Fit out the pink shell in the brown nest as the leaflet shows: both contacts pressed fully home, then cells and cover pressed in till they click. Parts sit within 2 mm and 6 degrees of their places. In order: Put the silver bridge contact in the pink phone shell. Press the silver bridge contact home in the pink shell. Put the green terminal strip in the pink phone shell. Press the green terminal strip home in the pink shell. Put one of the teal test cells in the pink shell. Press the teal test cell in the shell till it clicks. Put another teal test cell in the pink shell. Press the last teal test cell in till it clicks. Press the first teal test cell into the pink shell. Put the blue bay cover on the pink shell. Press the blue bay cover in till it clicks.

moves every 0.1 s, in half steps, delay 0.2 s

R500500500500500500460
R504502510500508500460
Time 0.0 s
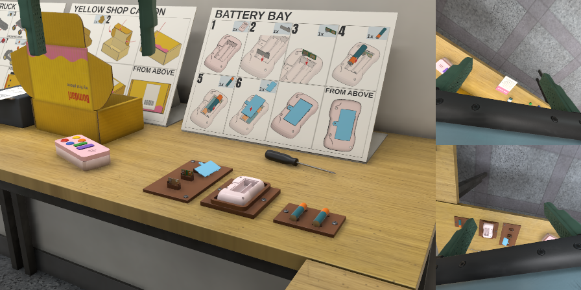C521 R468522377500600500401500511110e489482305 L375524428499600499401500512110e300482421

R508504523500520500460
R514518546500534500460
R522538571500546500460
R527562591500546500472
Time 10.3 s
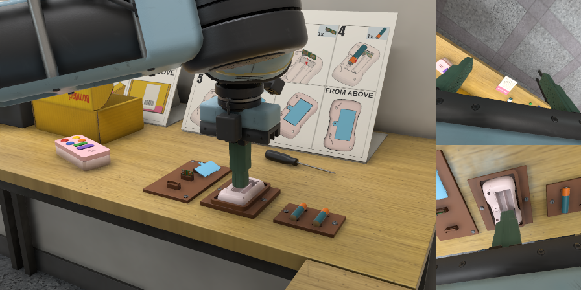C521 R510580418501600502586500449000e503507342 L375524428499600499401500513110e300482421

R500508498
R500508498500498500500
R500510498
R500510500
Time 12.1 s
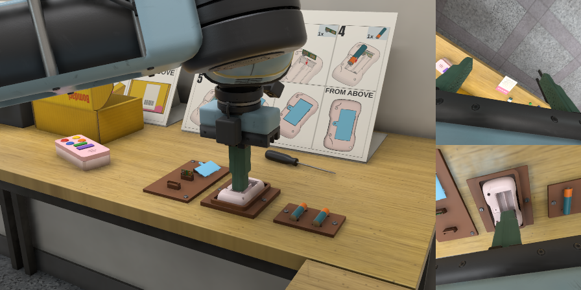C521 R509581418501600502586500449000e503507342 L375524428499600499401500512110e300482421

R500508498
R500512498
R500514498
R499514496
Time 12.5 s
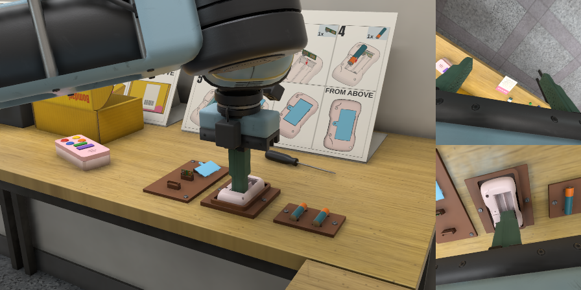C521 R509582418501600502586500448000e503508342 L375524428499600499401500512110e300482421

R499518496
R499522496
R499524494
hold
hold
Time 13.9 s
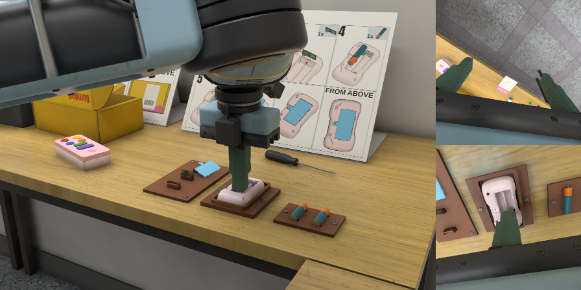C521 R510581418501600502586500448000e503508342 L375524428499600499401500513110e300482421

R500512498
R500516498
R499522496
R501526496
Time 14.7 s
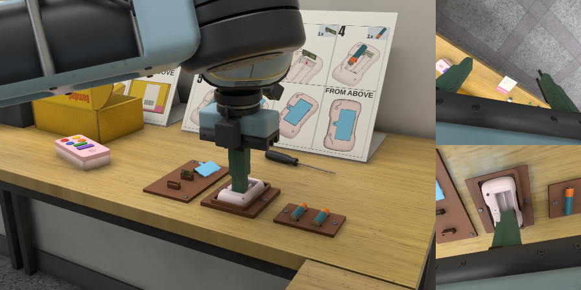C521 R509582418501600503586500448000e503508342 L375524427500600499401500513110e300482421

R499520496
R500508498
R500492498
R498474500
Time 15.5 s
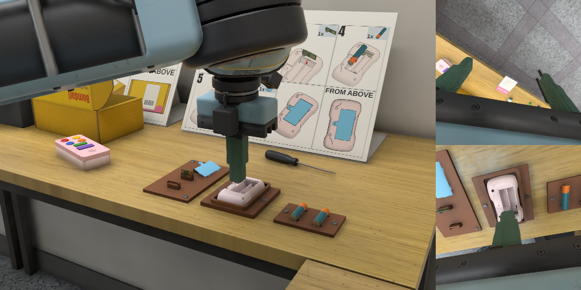C521 R508576419501600502586500448000e503506342 L375524427499600499401500512110e300482421

R444496556
R441502561
R442508556
R449514549
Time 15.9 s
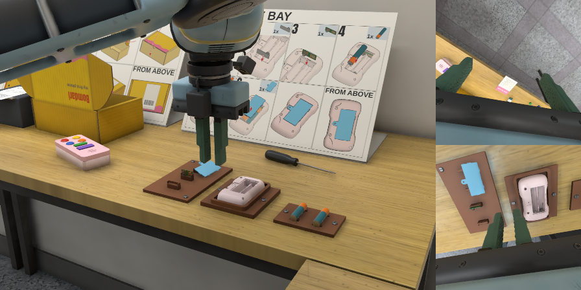C521 R498573429501600502586500448024e500499352 L375524428499600499401499513110e300482421

R467516534
R481512519
R493508507
hold
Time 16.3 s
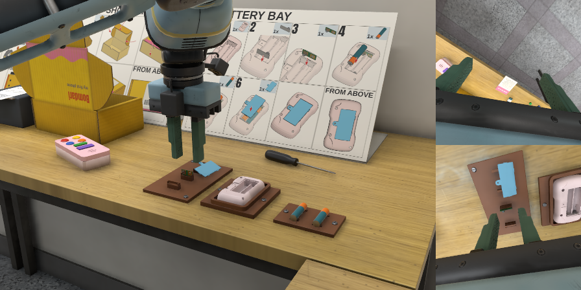C521 R488576438501600501586500448032e494496364 L375524428499600499401500513110e300482421

R500500500
hold
R500500500
R502506500
R502512500
R502518500500502502500
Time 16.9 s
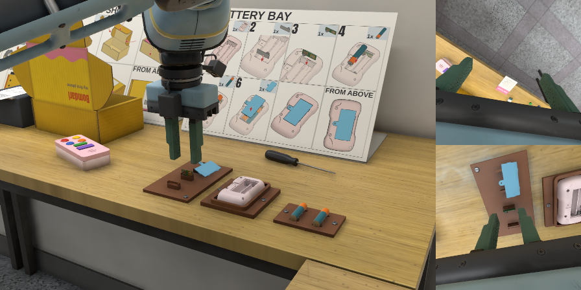C521 R488576439501600502586500448032e494496366 L375524428499600499401500513110e300482421

R502522500
R500520500
R500514500
R500506500
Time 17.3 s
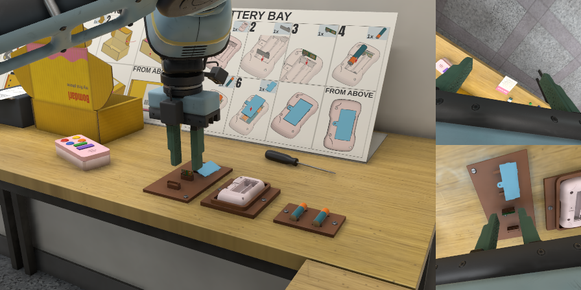C521 R488580439500600502585501448032e494497366 L375524428499600499401500513110e300482421

R500502500
R500500500498500500468
hold
hold
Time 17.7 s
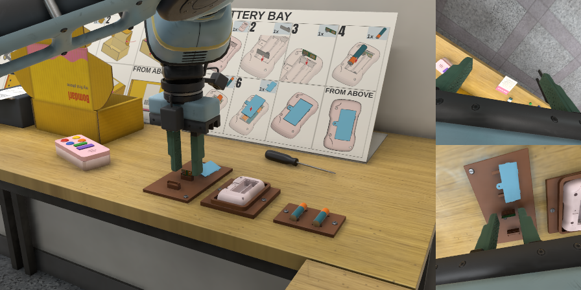C521 R488582439500600502585501448032e494498367 L375524428499600499401500512110e300482421

hold
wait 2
R500494500
R500484500
R500474500
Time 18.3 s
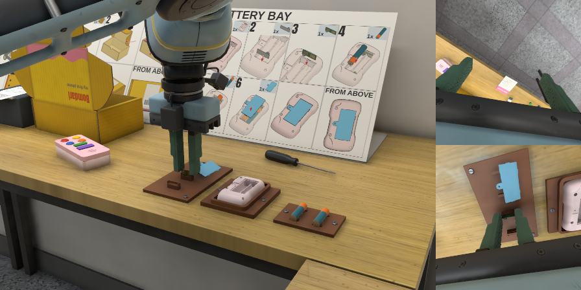C521 R488582439500600501585501448022e494498367 L375524428499600499401500513110e300482421

R504468497
R517468491502500502500
R534472482503500504500
R552484473503500506500
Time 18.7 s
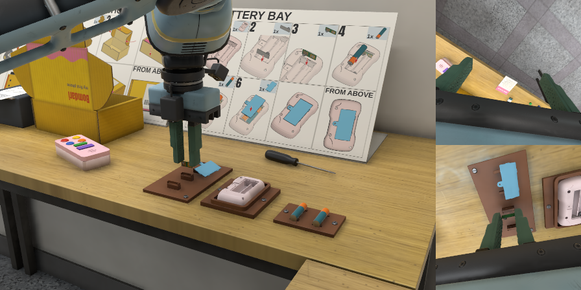C521 R488577438500600501585501448022e494496366 L375524428499600499401500513110e300482421

R563494467503500506500
R571502464503500506500
R571506464503500506500
R563512467503500506500
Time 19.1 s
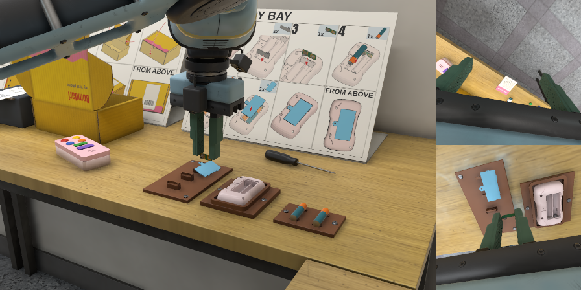C521 R498573433496600504585505448022e498499357 L375524428500600499401500513110e300482421

R552518473503500506500
R536518482
R519514491
R506506497
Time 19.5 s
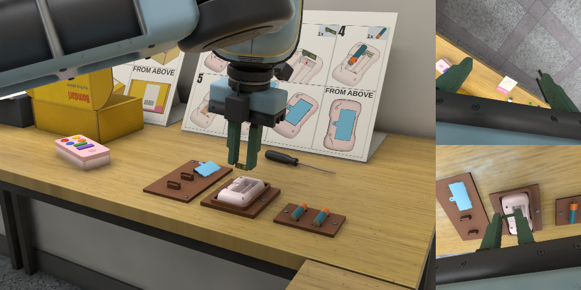C521 R512575427491599506585511448022e502505349 L375524428500600499401500513110e300482421

R500502500
hold
hold
R500506500502502502500
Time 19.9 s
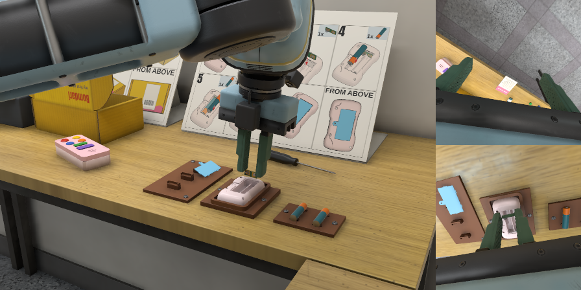C521 R514577425491599506585511448022e502506349 L375524428499600499401500512110e300482421

R498512500
R498512500
R500508500
R502504500
R504502497497500496500
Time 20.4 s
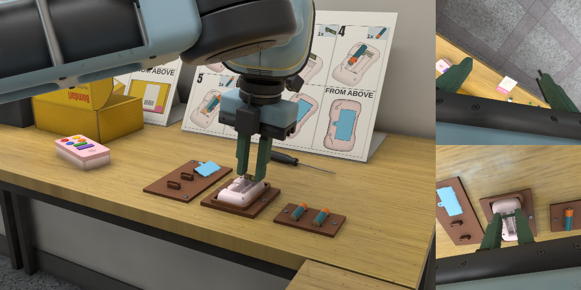C521 R514579425491599507584512448022e502507349 L375524428499600499401500513110e300482421

R504500497494500491500
R500500502491500485500
R501500504492500487500
hold
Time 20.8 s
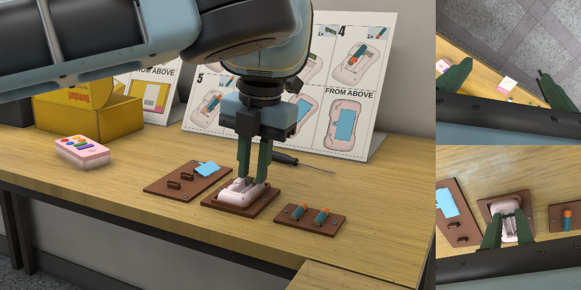C521 R515580425494600506585508447022e502506349 L375524428499600499401500513110e300482421

R502500502
R503500504
R501500504
R500502502
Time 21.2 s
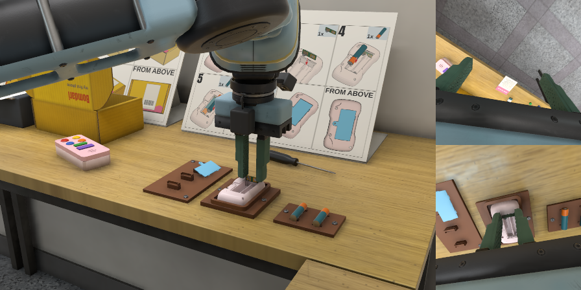C521 R515580426499600502585502447022e501504352 L375524428499600499401500513110e300482421

R500504500
R500504500
hold
R500502500
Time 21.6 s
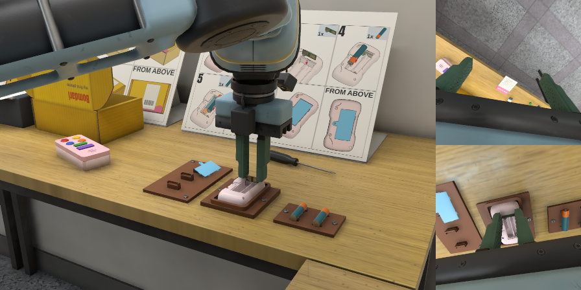C521 R515580426499600502585502447022e501504353 L375524428499600499401500513110e300482421

hold
hold
R500500500500500500510
R500500500500500500507
hold
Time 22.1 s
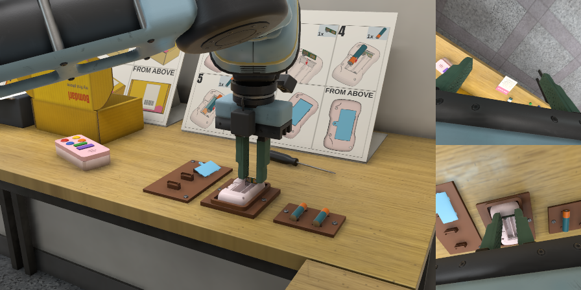C521 R515580426499600502585502447022e501504353 L375524428499600499401500513110e300482421

hold
hold
R500498500
R500494500
R497492496
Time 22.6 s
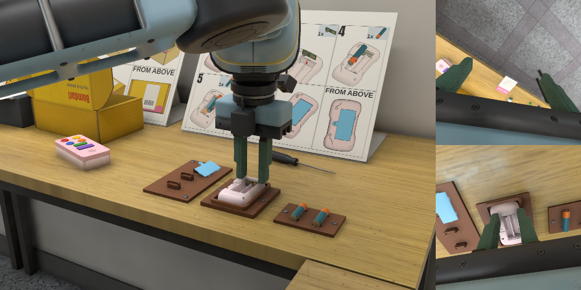C521 R515580426499600502585502447029e501504353 L375524428499600499401500513110e300482421

R494494491
R492498489
R492498491500502498500
R495500495
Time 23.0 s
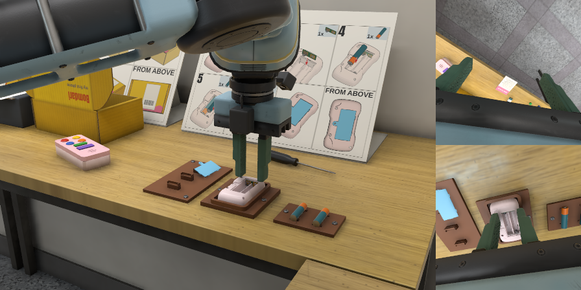C521 R514579425499600502585502447029e501504351 L375524428499600499401500513110e300482421

R498500498500500500500
hold
hold
R502500500498500500471
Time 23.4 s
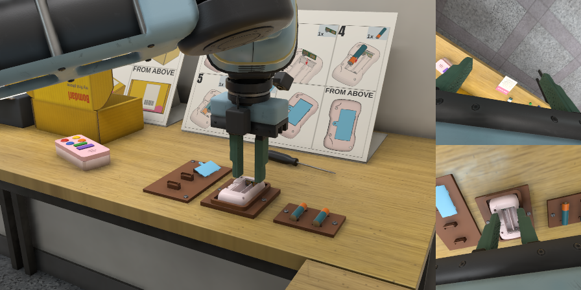C521 R513579424500600502584501447029e502504350 L375524428499600499401500513110e300482421

R502502500496498503500
R500504502
R500506502
R500506500
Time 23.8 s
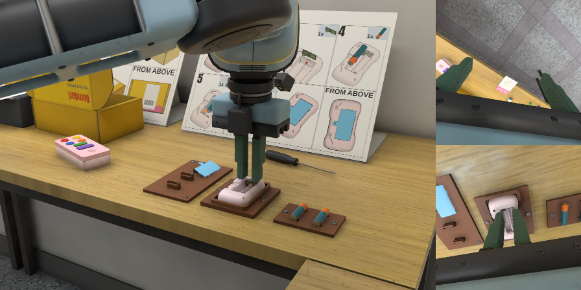C521 R514579424499600500585501447008e501504351 L375524428499600499401500513110e300482421

R500508498
R500508500
R500508500
R500508500
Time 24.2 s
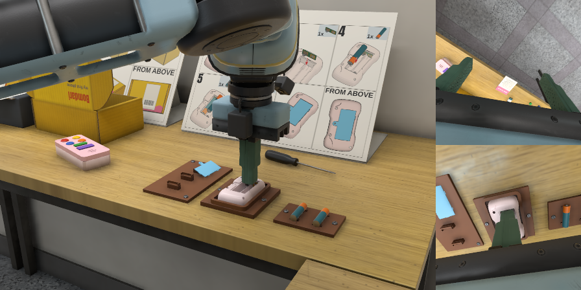C521 R514581424499600500585501447000e501505351 L375524428499600499401500513110e300482421

R500512498
R499516496
R499520496
R501524496
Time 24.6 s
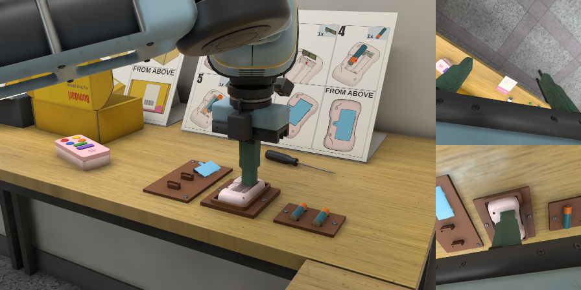C521 R514581424499600501585501447000e501505351 L375524427500600499401500513110e300482421

R501526496
R501526494
hold
hold
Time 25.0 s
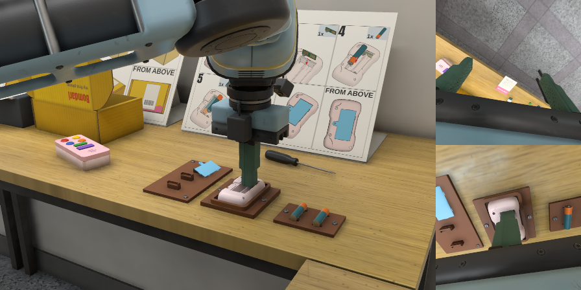C521 R514582424500600502585501447000e501505351 L375524427500600499401500513110e300482421

R499518496
R500508498
R500492500
R502476500
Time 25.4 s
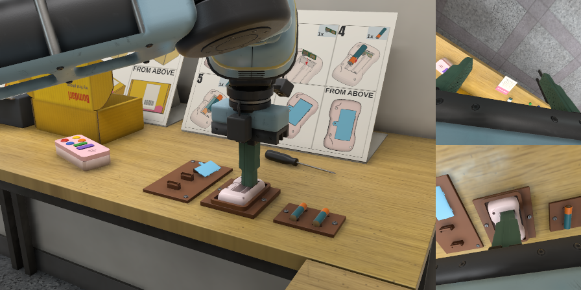C521 R514582424500600502585501447000e501505351 L375524427500600499401500513110e300482421

R507462493
R515462481
R529472465
R539484453500500500521
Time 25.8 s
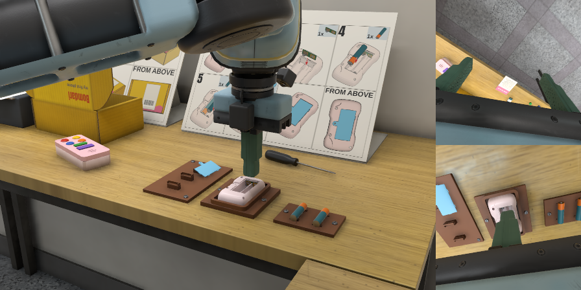C521 R515576423499600501585501447000e501504350 L375524428500600499401500512110e300482421

R545494444
R547502443
R544512448
R537516455
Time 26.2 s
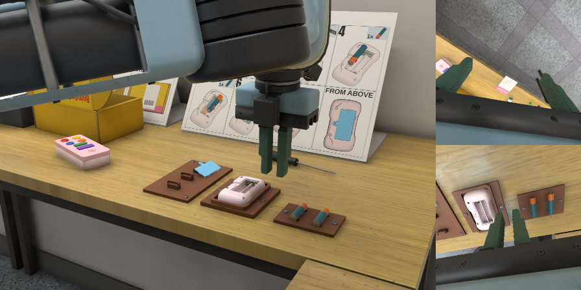C521 R523573413499600501585502447021e504509340 L375524428500600499401500513110e300482421

R524516472498500498500
R512512486
hold
hold
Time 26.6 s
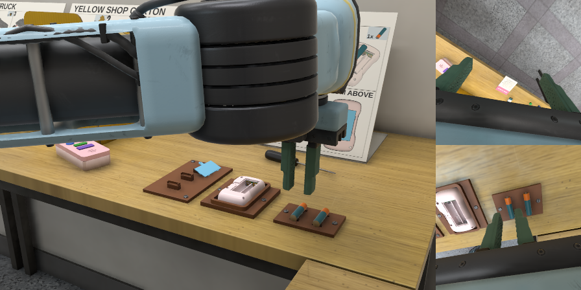C521 R530576405499600501585501448021e505518332 L375524427499600499401500513110e300482421

hold
R498506500
R498512500
R500518500
R500524500
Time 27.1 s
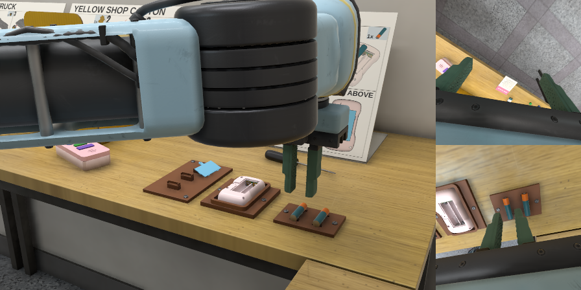C521 R530577405499600500585501447021e505518332 L375524428499600499401500512110e300482421

R500526500
R498524500
R500520500
R500514500
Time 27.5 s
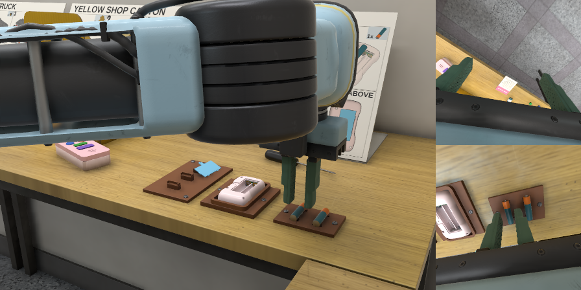C521 R530582405499600500585501447021e505518333 L375524428499600499401500513110e300482421

hold
hold
R500500500500500502479
hold
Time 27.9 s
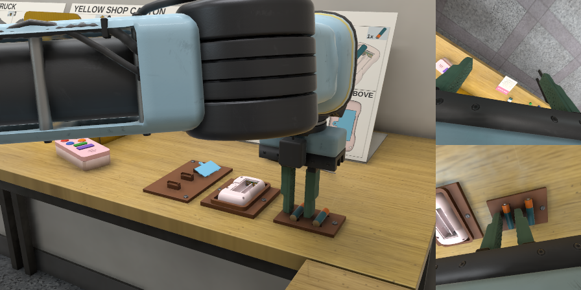C521 R530585405499600500585501447021e505518333 L375524428499600499401500513110e300482421

R500500500500500500500
hold
hold
hold
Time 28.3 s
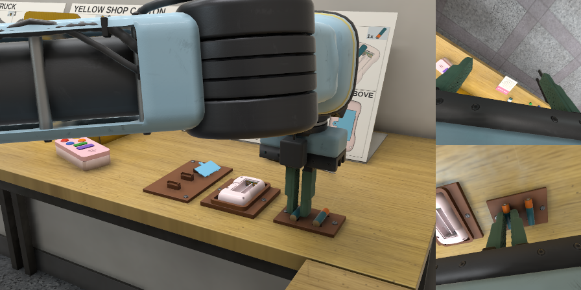C521 R530585405499600500585501447009e505518333 L375524428499600499401500513110e300482421

R500492500
R500480500
R498468502
R497460505500504500500
R491458508500518500500
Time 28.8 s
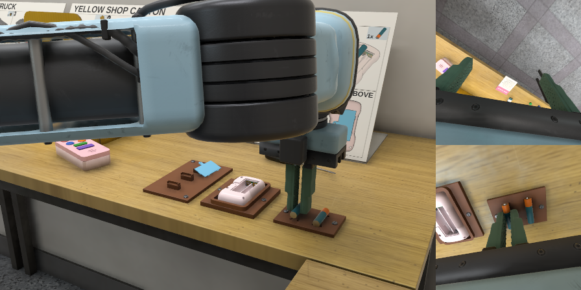C521 R530583405499600500585501447009e505518333 L375524428499600499401500513110e300482421

R486462512500536500500
R481478517500562500500
R475490522500582500500
R472498525500596500500
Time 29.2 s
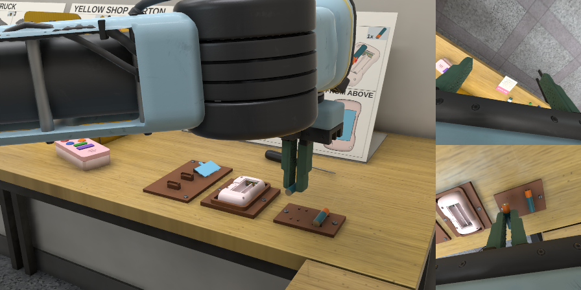C521 R528575406499600501577501436009e505516333 L375524428499600499401500512110e300482421

R468500528500604500500
R466500530500606500500
R466500530500606500500
R466500530500606502500
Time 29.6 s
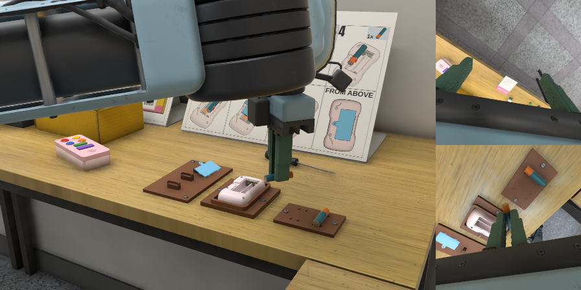C521 R522573412499600501520501402009e504511337 L375524428499600499401500513110e300482421

R468500528500606502500
R472498525500608500500
R475500522500608500500
R481500517502606500500
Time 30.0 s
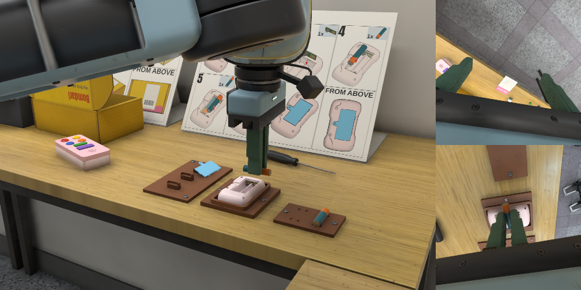C521 R515573418499600500445500416009e503504343 L375524428499600499401499513110e300482421

R486500512500604500500
R491500508500606500500
R496504503500602500500
R500512500500588500500
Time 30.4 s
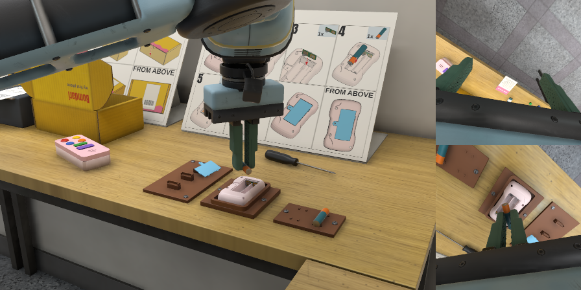C521 R511573422500600500402500479009e501500348 L375524428499600499401500513110e300482421

R500518500502570500500
R500520500500544500500
R500516500500522502500
R500508500500510500500
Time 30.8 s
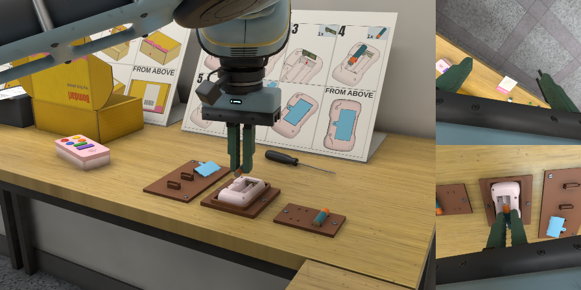C521 R510576422500600500410500544009e500498349 L375524428499600499401500513110e300482421

hold
hold
hold
R502504500
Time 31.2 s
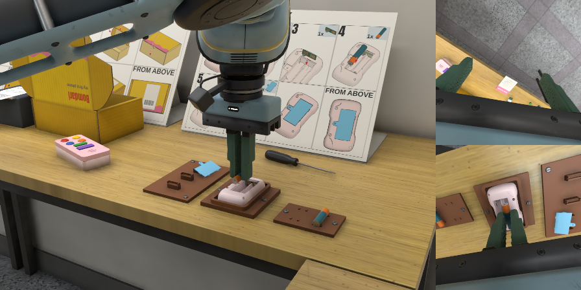C521 R510578422500600500415500553009e500499350 L375524428499600499401500513110e300482421

R502508500
R500510500
R500512500
R500512500
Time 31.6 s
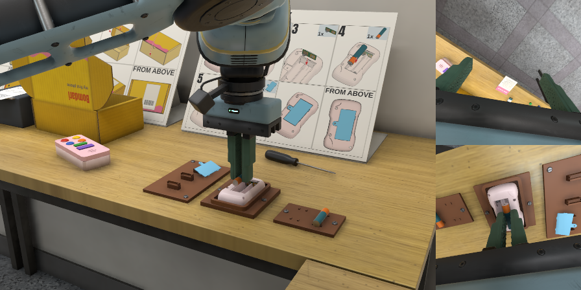C521 R510579422500600500415500553009e500499350 L375524428499600499401500513110e300482421

R500508500500500502500
R500504500
R500502500500500500510
R500500500500500500508
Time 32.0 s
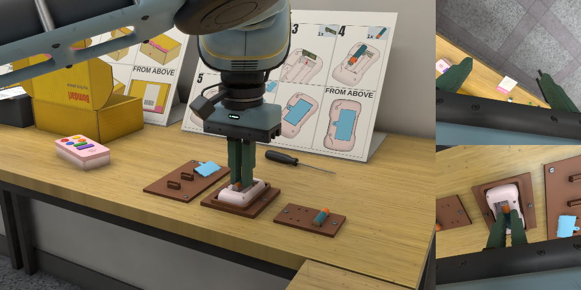C521 R510581422499600500415499553009e500500351 L375524428499600499401500513110e300482421

hold
hold
hold
R500496500
R500494500
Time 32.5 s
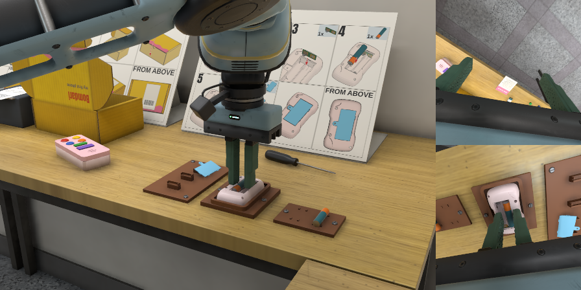C521 R510581422499600500415499553017e500500351 L375524428499600499401500513110e300482421

R502492498
R504494497500500500483
R506496497
R506498497
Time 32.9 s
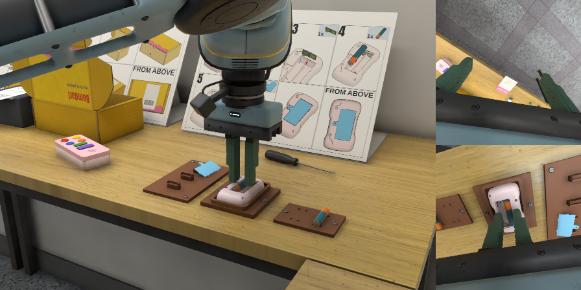C521 R511580422499600500415499553017e500500350 L375524428499600499401500513110e300482421

hold
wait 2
R498502500
R498504500
R498506500
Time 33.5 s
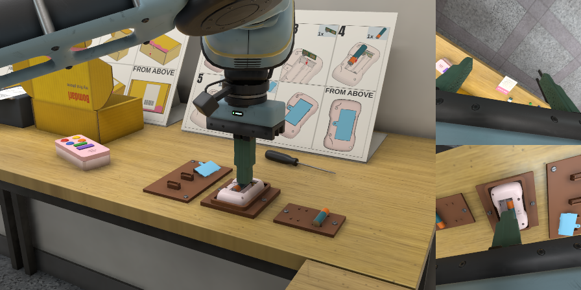C521 R511579421499600500415499553000e500500349 L375524428499600499401500513110e300482421

R498508500
R500508500
R500510500
R500512498
